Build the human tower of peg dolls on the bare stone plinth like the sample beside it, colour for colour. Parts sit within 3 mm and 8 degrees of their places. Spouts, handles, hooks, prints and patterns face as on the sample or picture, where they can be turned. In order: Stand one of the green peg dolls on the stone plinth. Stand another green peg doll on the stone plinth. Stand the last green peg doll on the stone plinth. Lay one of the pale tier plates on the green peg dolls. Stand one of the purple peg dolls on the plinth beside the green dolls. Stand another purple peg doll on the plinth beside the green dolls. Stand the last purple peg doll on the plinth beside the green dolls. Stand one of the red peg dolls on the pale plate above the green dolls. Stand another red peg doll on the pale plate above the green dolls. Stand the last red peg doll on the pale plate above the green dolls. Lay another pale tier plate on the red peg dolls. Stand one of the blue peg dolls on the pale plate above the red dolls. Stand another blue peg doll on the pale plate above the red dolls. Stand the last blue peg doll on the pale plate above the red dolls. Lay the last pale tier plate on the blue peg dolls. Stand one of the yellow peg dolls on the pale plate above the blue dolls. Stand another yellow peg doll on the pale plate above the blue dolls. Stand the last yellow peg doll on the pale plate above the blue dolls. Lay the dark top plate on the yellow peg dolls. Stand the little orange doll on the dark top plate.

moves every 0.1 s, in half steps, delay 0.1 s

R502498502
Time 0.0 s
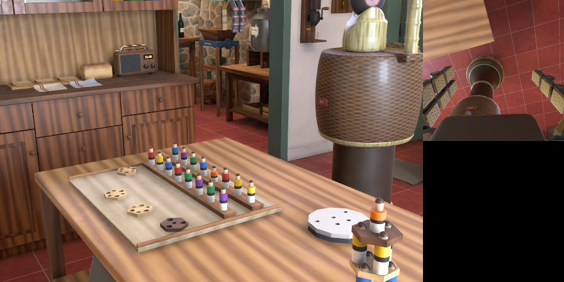C516 R516534727500600500468500595132e604408731

B502501500
B506505500
B512510500
B518515500
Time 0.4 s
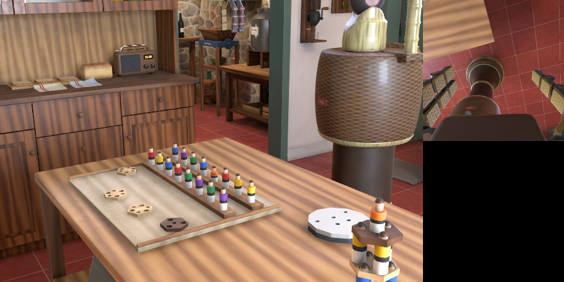C516 R515534726500600500468500595132e603409730

B523519500
R501496494 B528523500
B533526500
B536529500
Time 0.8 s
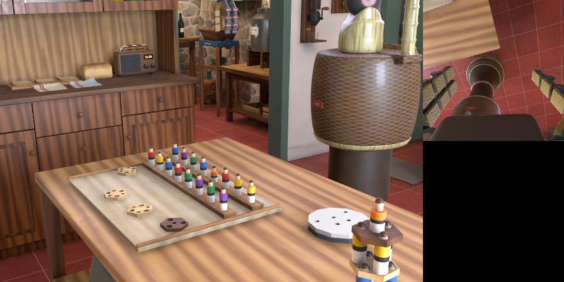C516 R508535714501600500468500595132e596409720

B539531499
B540533499
B541533500
B540533500
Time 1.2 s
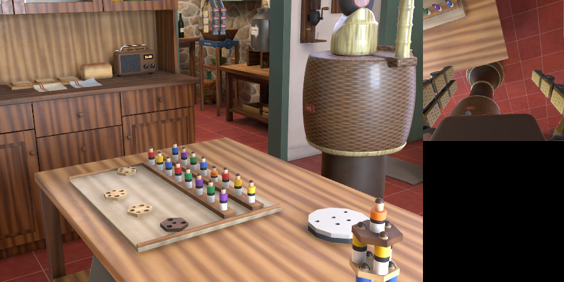C516 R497534697501600500468500595132e586409703

B539532500
B537530500
B533527500
B529523500
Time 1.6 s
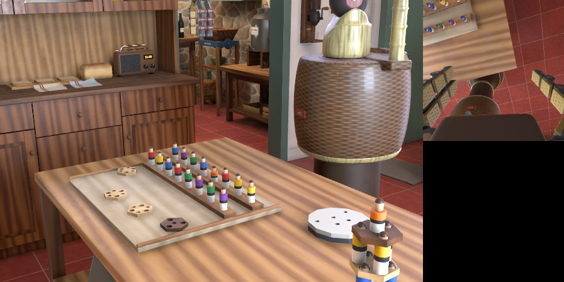C516 R486534679501600501468500595132e575408686

B524519500
B519515500
B513511500
B507506500
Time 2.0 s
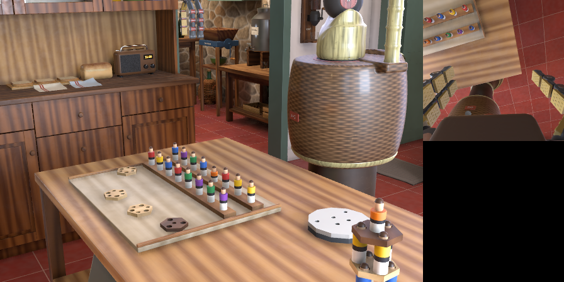C516 R480534669501600501468500595132e569408675

hold
hold
hold
hold
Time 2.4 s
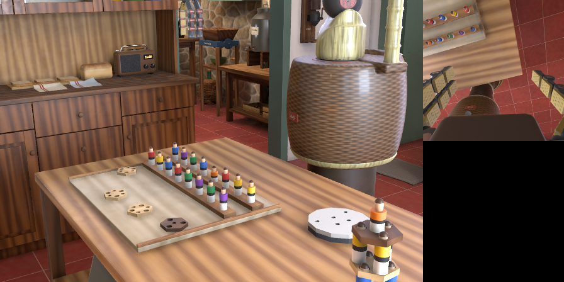C516 R480534669500600500468500595132e567408672

hold
hold
hold
hold
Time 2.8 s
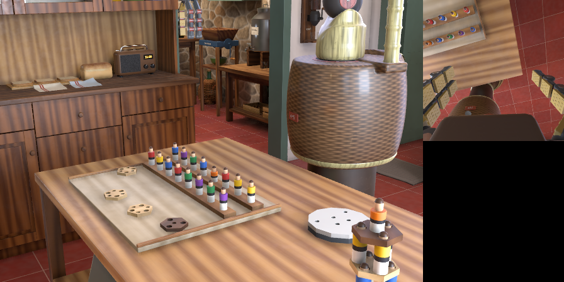C516 R479534668501600500468500595132e567408672

hold
R502502502
R502512500e489518498
R502526500e492532500
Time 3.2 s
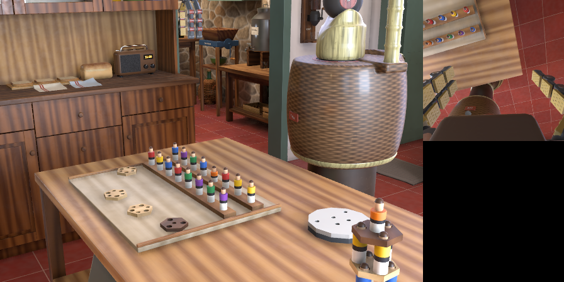C516 R479535668501600500468500595132e567408672

R502538502e492544500
R502548502e489548498
R502548502e489548498
R504544501e491546498
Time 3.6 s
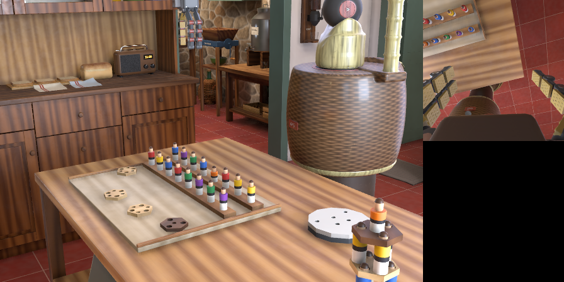C516 R479544668501600500468500595132e566416672

R502538502e494544499
R504538501e494546499
R502538500e494546499
R502538500e492546500
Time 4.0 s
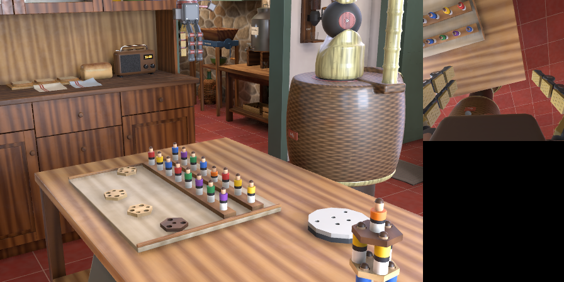C516 R479553669501600500468500595132e566425672

R502538500e492544500
R502538502e494544499
R502538502e494546499
R502540502e494546499
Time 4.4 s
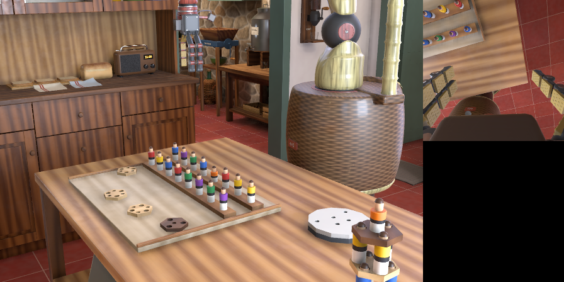C516 R479562668501600500468500595132e566433672

R502538500e494544499
R502530500e496542499
R502516502e498530498
R502502502
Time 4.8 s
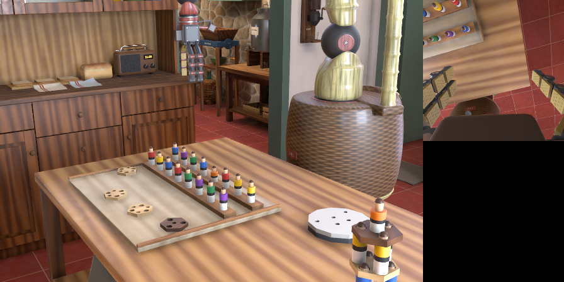C516 R479569668501600500468500595132e566442672

hold
hold
hold
hold
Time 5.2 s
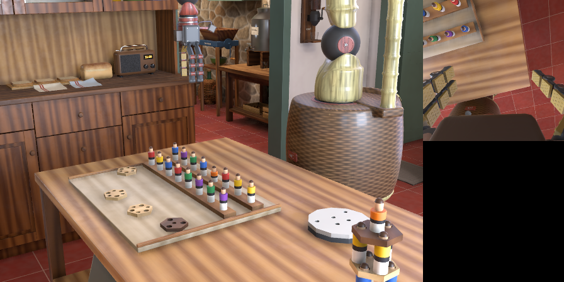C516 R479569668501600500468500595132e567443672

R503502493500500500460
R504508481500500500460
R505518462500500500460
R505526446
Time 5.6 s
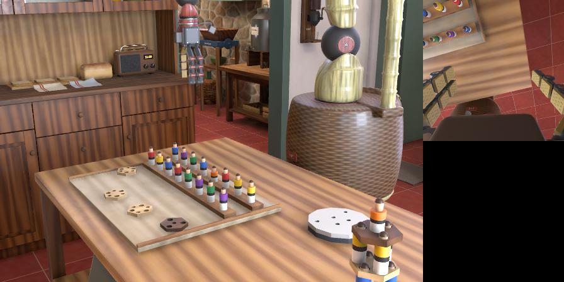C516 R479571666501600501468500595130e566444672

R508536427500500500460
R509542414498500500460
R510546408498500500460
R510546408498500500460
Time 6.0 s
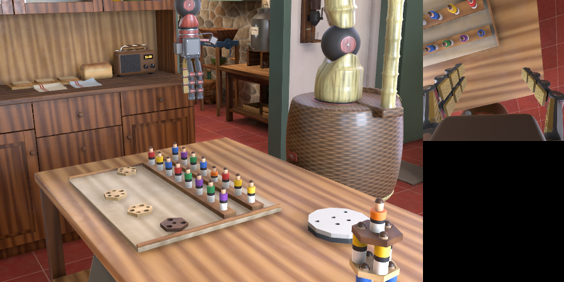C516 R480579650501600501469499595099e563446667

R508546409498500502460
R508546409498500502460
R509548411498500500460
R509548413496498501460
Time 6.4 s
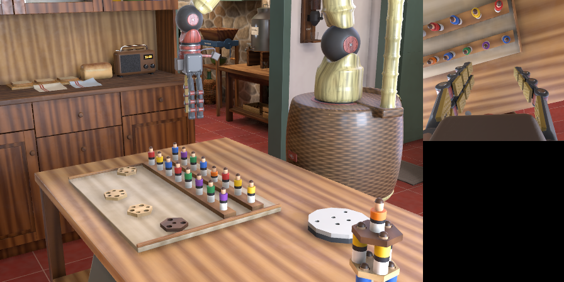C516 R482589631500600501469499595073e557451658

R507544423496498501466
R506536440
R505526462
R502516479
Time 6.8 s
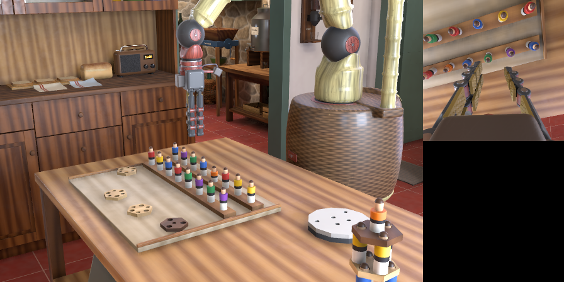C516 R483598616500600501468499595037e552456649

R503506493
hold
hold
hold
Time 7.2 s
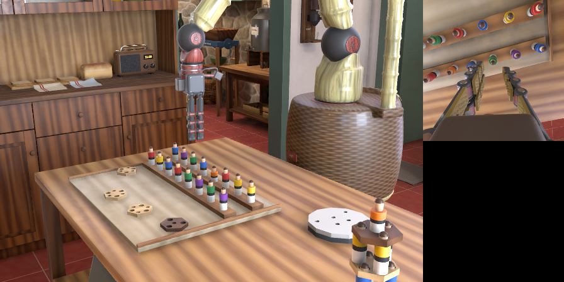C516 R483600614500600500468500595034e551458647

hold
hold
R501496504
R501494506
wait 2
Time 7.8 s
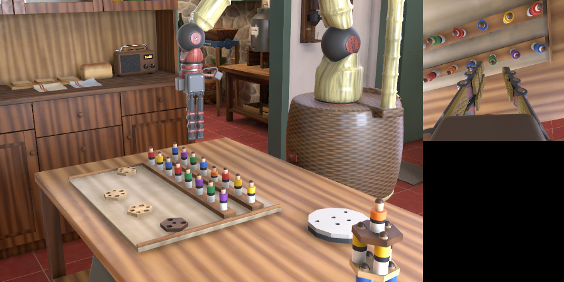C516 R483600614500600500468500595034e551458648

hold
R502508502
R502522500
R500548500
R498564498
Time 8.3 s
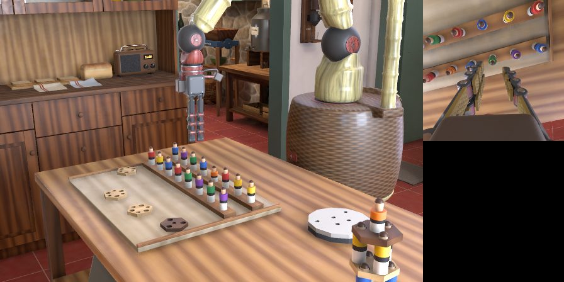C516 R483602614500600500468500595034e550459647

R500572500
R500562500500502502466
R503544504
R503524504
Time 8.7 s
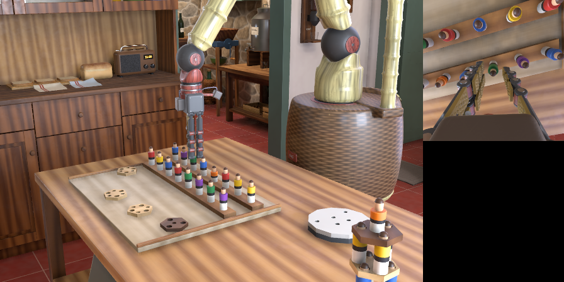C516 R482616613501600500468500595034e543466643

R500508502
hold
hold
hold
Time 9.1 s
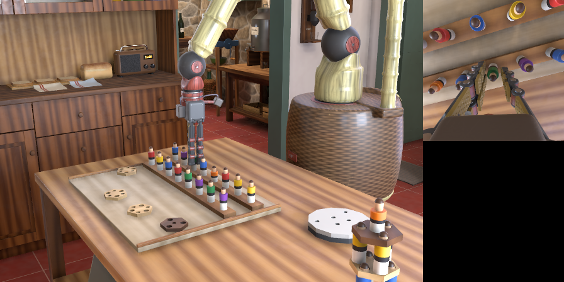C516 R483620614500600500469500595024e541468642

hold
hold
R502486502
R502472502
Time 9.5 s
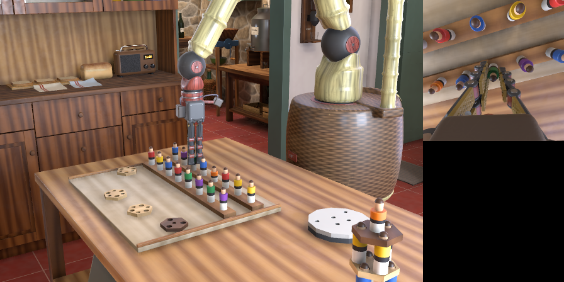C516 R483620613500600500469500595018e541468642

R504450499
R507436496
R514428489
R525432481500500498500
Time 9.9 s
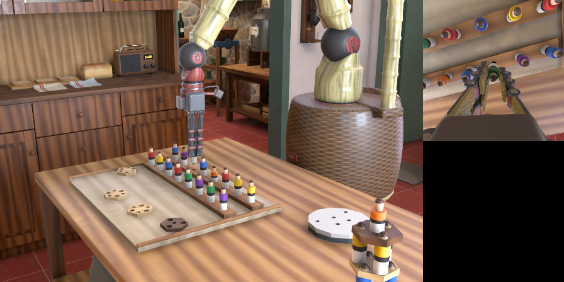C516 R483612613499600500469500595018e546463644

R533442469
R541450461
R550462453
R556470446
